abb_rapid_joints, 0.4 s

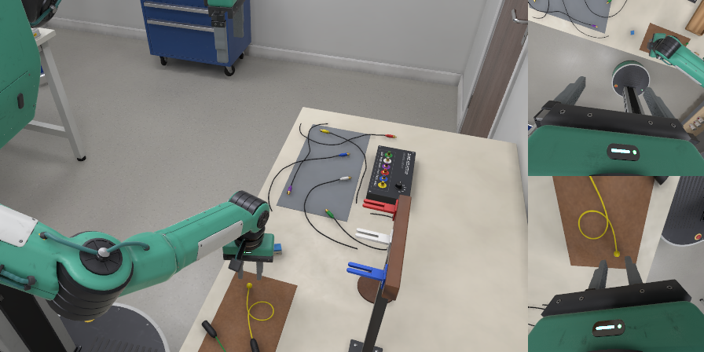R joints 57 -5 -98 55 -116 69 -31, 552 109 836, 0 -1 -100, -99 -15 1, 33. L joints -27 132 28 120 121 -68 44, 476 314 1314, 0 0 -100, 0 -100 0, 110. Torso joints 853. Camera 732 -516 1707, -17 74 -66, 98 22 -1
T_ROB_R: MoveAbsJ [56.5,-4.6,-97.7,55.1,-116.4,68.5,-31.2], vmax, fine, tool0;
T_ROB_R: g_MoveTo 33.2;
T_ROB_L: MoveAbsJ [-26.5,132.1,28.1,120.0,120.9,-68.2,44.0], vmax, fine, tool0;
T_ROB_L: g_MoveTo 110.0;
Set_torso [853.3];

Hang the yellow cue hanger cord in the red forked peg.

T_ROB_R: MoveAbsJ [56.3,-4.7,-97.7,54.5,-116.5,68.1,-31.2], vmax, fine, tool0;
